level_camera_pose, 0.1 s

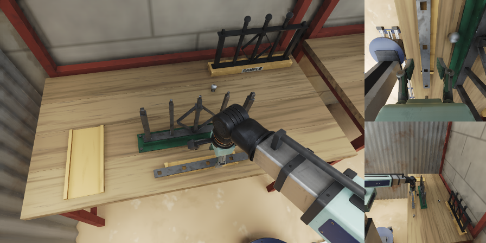R 136 682 281, 0 100 0, -21 0 98, 54. Base. Camera 761, 2 85 52, 100 -3 0
R534671320500600500479500598054 B500500500

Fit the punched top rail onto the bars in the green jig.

R534672320500600500479500598054
